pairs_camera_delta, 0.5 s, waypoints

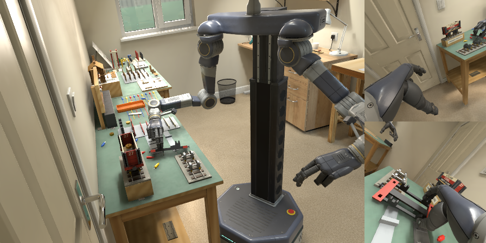R -104 113 1346, 13 98 -12, 2 -13 -99, 52, tips 15 14 124, 24 81 125, 7 81 125, -10 42 56, -22 42 51. L 400 178 860, -21 74 64, 95 1 30, 96, tips 15 9 124, 23 -102 125, 6 -102 126, -10 -40 66, -22 -39 60. Base. Camera 719, -11 -89 -43

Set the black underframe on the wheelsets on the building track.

R: position x=-6 y=-67 z=-35 grip=-14 thumb thumb_x=+2 thumb_y=+30 thumb_z=-6 index index_x=-1 index_y=-15 index_z=-2 middle middle_x=+0 middle_y=-16 middle_z=-3 ring ring_x=+0 ring_y=+0 ring_z=+0 little little_x=+1 little_y=+0 little_z=+1 | L: position x=-64 y=-43 z=+42 rotation rx=+8.2 ry=-4.5 rz=+8.0 grip=-32 thumb thumb_x=+0 thumb_y=-16 thumb_z=+1 index index_x=+0 index_y=+13 index_z=+1 middle middle_x=+0 middle_y=+13 middle_z=-1 ring ring_x=+0 ring_y=+0 ring_z=+1 little little_x=+1 little_y=+0 little_z=+0 | base forward=+0 left=+0 turn_left=+0.0
